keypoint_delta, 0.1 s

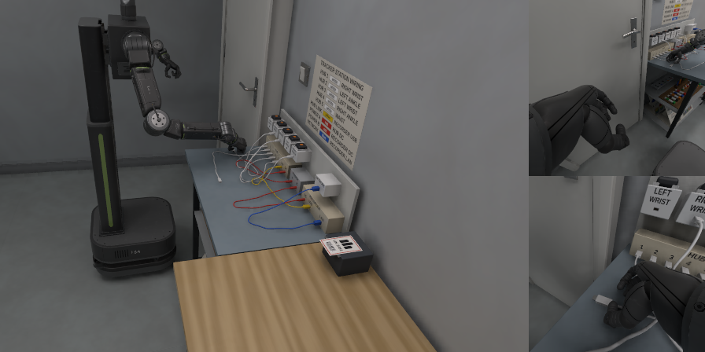R -55 831 1690, -21 87 46, 91 0 41, 13, tips 14 21 91, 14 58 92, 6 36 62, -8 33 55, -18 33 50. L -454 662 2176, 3 85 -53, -100 0 -6, 11, tips 14 -23 90, 14 -56 91, 5 -36 62, -9 -34 56, -18 -33 50. Base. Camera 843, 5 49 87, 100 -10 0

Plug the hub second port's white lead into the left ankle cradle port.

R497500501504501502496501498t500500500i500500500m500500499r500500499l500500500 L500500500505500500496500500t500500500i500500500m500500500r500500500l501500500
